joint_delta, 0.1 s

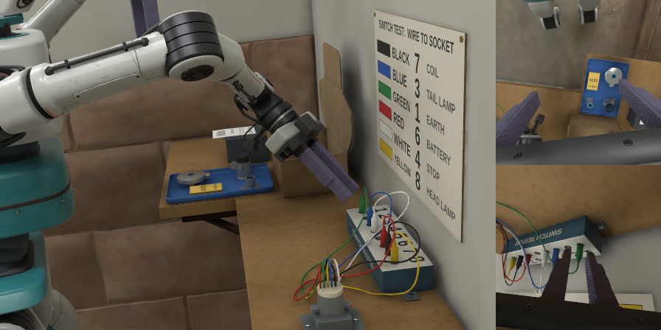R joints 105 22 -125 87 -115 83 -58, 617 -269 86, 44 -55 -71, 79 62 1, 24. L joints 127 16 -83 91 -52 105 -97, 342 26 351, 0 0 -100, 0 100 0, 128. Torso joints 360. Camera 135 -1183 507, 29 90 -33, 94 -34 -10

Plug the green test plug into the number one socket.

R545507523567536552515520
